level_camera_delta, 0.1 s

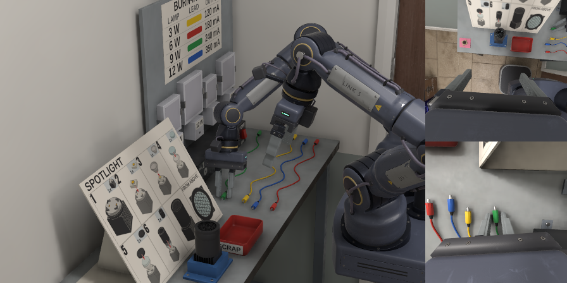R 13 911 1775, -7 97 -25, -96 0 28, 22. L 123 585 1329, -27 96 12, 40 0 92, 110. Base. Camera 926, -1 39 92, 100 2 0

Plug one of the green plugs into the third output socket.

R500500500500500500478 L500500500 B500500500
